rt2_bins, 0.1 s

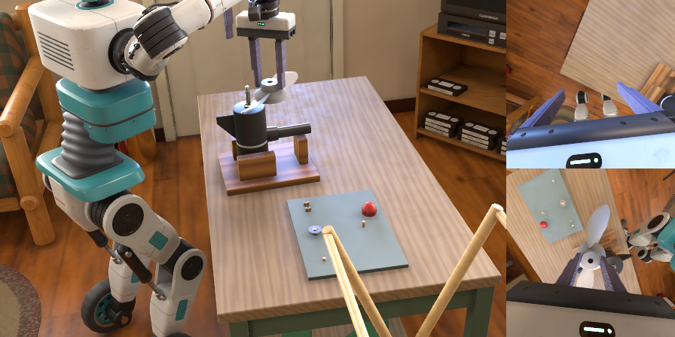R 238 -472 303, 0 -1 -100, -40 92 -1, 47. L 441 -11 279, 0 0 -100, 0 -100 0, 128. Base. Camera -700 -1515 924, 54 66 -52, 74 -67 -8

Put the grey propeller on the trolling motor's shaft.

0 130 144 135 128 127 121 172 128 128 128 128 128 128 0 128 128 128
